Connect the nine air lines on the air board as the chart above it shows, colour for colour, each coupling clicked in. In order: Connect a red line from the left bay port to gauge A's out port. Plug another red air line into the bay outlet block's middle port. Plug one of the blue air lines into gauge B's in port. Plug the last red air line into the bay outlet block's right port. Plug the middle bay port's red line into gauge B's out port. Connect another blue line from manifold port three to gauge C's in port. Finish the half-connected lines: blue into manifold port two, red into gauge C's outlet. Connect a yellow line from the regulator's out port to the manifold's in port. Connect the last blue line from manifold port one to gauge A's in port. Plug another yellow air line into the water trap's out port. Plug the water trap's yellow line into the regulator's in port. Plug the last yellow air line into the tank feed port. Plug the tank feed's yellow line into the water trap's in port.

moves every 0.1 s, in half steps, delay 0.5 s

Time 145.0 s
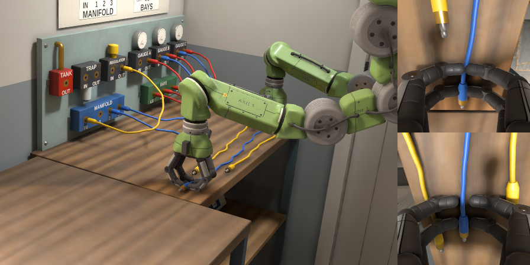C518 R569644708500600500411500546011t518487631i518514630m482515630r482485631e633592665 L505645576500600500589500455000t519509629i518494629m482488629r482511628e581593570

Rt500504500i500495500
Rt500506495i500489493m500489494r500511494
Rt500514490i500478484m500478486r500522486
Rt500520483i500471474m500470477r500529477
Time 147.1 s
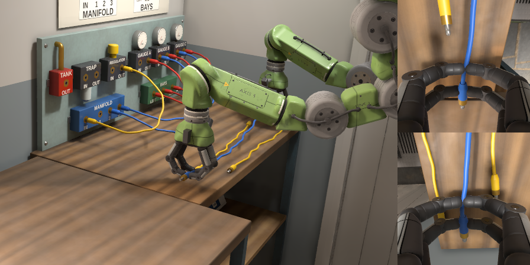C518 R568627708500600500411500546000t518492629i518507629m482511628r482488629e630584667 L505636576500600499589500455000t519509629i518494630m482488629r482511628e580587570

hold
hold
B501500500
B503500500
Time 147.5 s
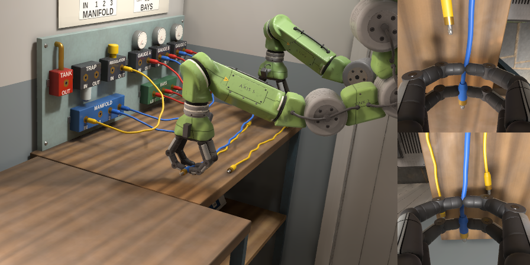C518 R567623709500600500411500546000t518492629i518507629m482511628r482488629e628583668 L505634576500600499589499455000t519509630i518494630m482488629r482511628e580587570

B505500500
B506500500
B507500500
B508500500
B509500500
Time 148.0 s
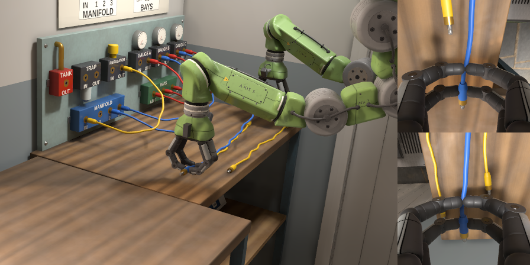C518 R567623709500600500411500546000t518492629i518507629m482511628r482488629e628583668 L505634576500600499589500455000t519509630i518494630m482488629r482511628e580587570

B510500500
B510500501
B510500501
B510500500
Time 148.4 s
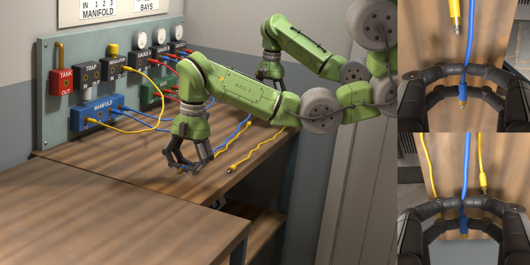C518 R564623710500600500411500546000t518492629i518507629m482511628r482488629e625583670 L502634578500600499589499455000t519509630i518494630m482488629r482511628e577587572

B510500500
B509500500
B508500500
B507500500
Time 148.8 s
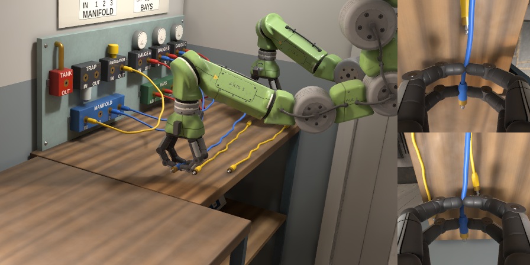C518 R560623712500600500411500546000t518492629i518507629m482511628r482488629e621583671 L498634579500600499589499455000t519509630i518494630m482488629r482511628e573587573

B506500500
B504500500
B503500500
hold
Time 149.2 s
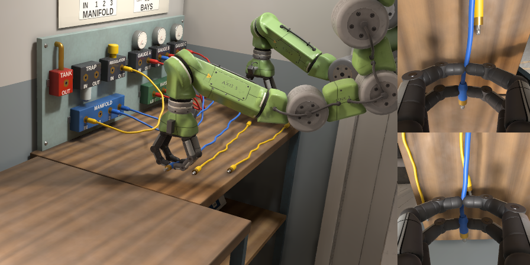C518 R557623714500600500411500546000t518492629i518507629m482511628r482488629e619583673 L495634581500600499589499455000t519509630i518494630m482488629r482511628e570587575

B501500500
B502500500
B505500500
B507500500
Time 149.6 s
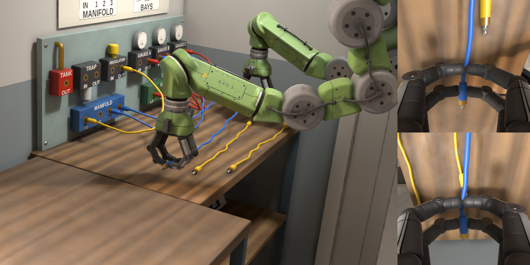C518 R555623715500600500411500546000t518492629i518507629m482511628r482488629e616583674 L493634582500600499589499455000t519509630i518494630m482488629r482511628e568587576

B508500500
B509500501
B510501501
B510501500
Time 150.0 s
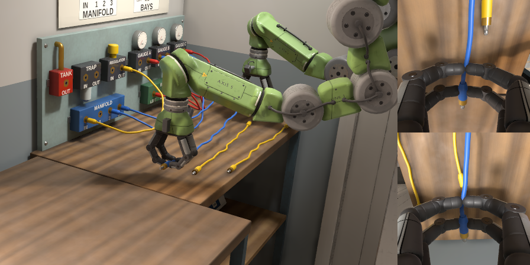C518 R554623715500600500411500546000t518492629i518506629m482511628r482488629e615583675 L492634582500600500589500455000t519509630i518494630m482488629r482511628e567587577

B509500500
B508500500
B508500500
B506500500
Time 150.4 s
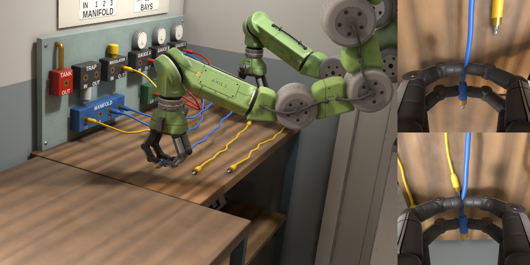C518 R550623716500600500411500546000t518492629i518506629m482511628r482488629e612583676 L488634584500600499589499455000t519509630i518494630m482488629r482511628e564587578

B504500500
B502500500
hold
hold
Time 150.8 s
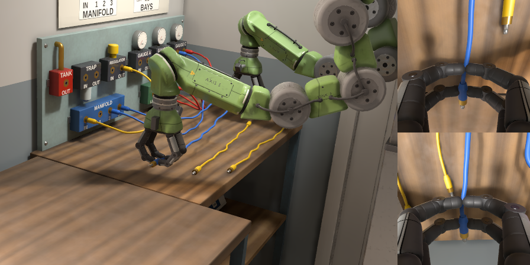C518 R546623718500600500411500546000t518492630i518506629m482511628r482488629e608583678 L485634586500600499589499455000t519509630i518494630m482488629r482511628e560587580

hold
hold
hold
R500486500500498500500 L499494506500504500500
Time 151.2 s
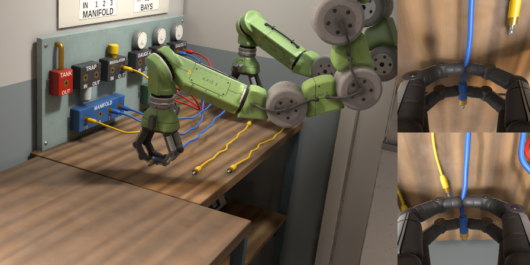C518 R545623719500600500411500546000t518492630i518506629m482511628r482488629e607583678 L484634586500600499589499455000t519509630i518494630m482488629r482511628e559587580

R498470502500494500500 L496486516502512502500
R487446510500482498500 L488474531501524504500
R474430517502468500500e463460522 L480464546503536504500
R478430515509454507500e480482512 L472456563503546504500
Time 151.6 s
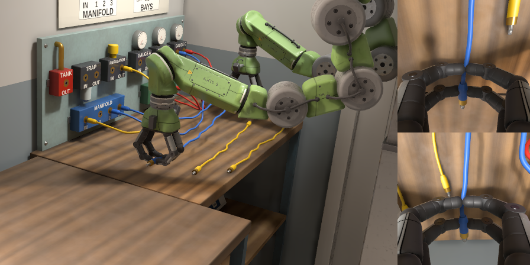C518 R545623719500600500411500546000t518492630i518506629m482511628r482488629e607583678 L484634586500600499589499455000t519509630i518494630m482488629r482511628e559587580

R488442513516444514500 L469452573505552505500
R485456506520444517500 L468452577507558505500
R473462503522446515500 L466454578507560505500
R455460490519452510500 L466460578507560505500
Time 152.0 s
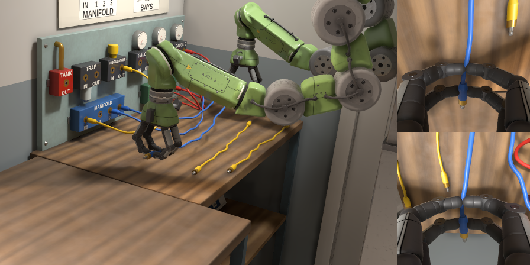C518 R543615720501600500407501537000t518492630i518506629m482511628r482488629e605579680 L482630591498600500583502444000t519509630i518494630m482488629r482511628e558586581

R436452476514456504500 L464464580510560503500
R418452460509456495500 L462470580510560503500
R406456448503452488500 L462476580510560503500
R396464441502450484500i500473478 L464482578510560501500
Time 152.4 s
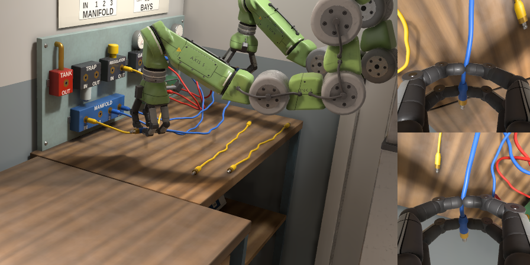C518 R538603723489599511401489497000t518492629i518506629m482511628r482488629e602579681 L474620607496600505554507416000t519509630i518494630m482488629r482511628e550581586

R393474438502448484500e408432493 L467488574510558499500
R391484438502446484500e409430489 L469502569508552499500e447486538
R391490438502448486500e409430485 L474518561508546501500e453498535
R400506441502452486500t501519485 L480540546506534501500
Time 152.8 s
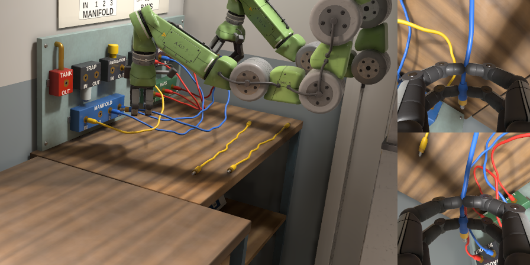C518 R522594717485598515408492462000t518492629i518506629m482511628r482488629e593576681 L466613625499599513511513401000t519509630i518494630m482488629r482511628e538576593

R412520449501458488500 L484554530504522500500
R434536466501470492500 L490564517502512502500
R454542480500480496500t500520484i500472477r500529479 L493564509502504502500
R472540495500490500500 L491548505
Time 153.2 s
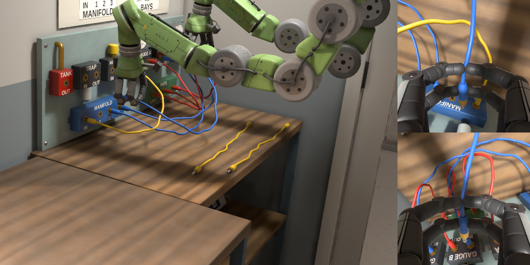C518 R498589705494599512430504429000t518491630i518506629m482511628r482488629e574560680 L459613642507598517470518406000t519509630i518494630m482488629r482511628e526570601

R483528506m500473480 L489528505
R491516509 L491512505
R495506507 L496504503
R498502504
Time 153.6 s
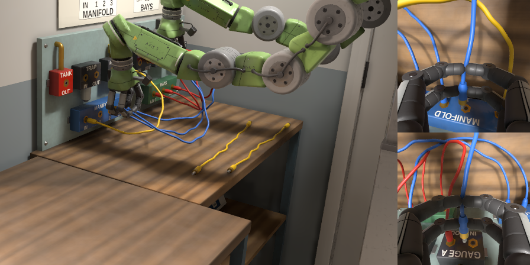C518 R479596695501599512454511412000t519491631i518506630m482511629r482488629e554552677 L455626648510598518455521413000t519509630i518494630m482488629r482511628e520574606

hold
hold
L502498500
hold
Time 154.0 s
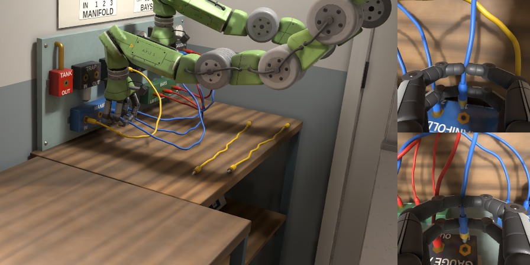C518 R476600696500599512455511411000t519491631i518506630m482511629r482488629e551554678 L453630650510598519456521413000t519509630i518494630m482488629r482511628e518574606

hold
hold
hold
R506496499
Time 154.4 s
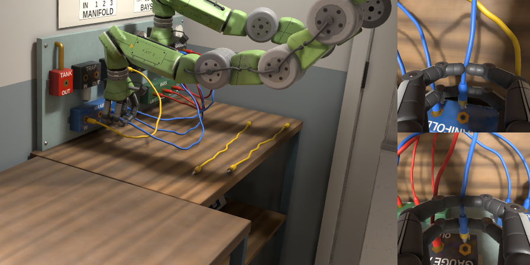C518 R475600696500599512455510411000t519491631i518506630m482511629r482488629e551554678 L453631650509598519456521413000t519509630i518494630m482488629r482511628e518574606

R508496499 L506498501
hold
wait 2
R491498505500502500500 L492494503
R481498508500504500500 L483492506
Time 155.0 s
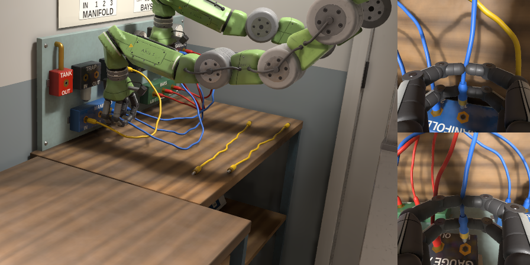C518 R476600696500599512455510411000t519491631i518506630m482511629r482488629e551554678 L452631650509598519456521413000t519509630i518494630m482488629r482511628e518574607

R481498508500504500500 L481494508
R487498506 L485498506500500502500
R489496507 L487496506
R493496507 L491494505
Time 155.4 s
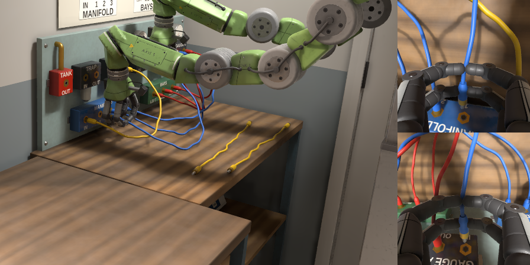C518 R475600697500599512454510412000t519491631i518507630m482511629r482488629e550553678 L452630650510598519456521413000t519509630i518494630m482488629r482511628e517573607

R498498504 L498494504
hold
R502498502
hold
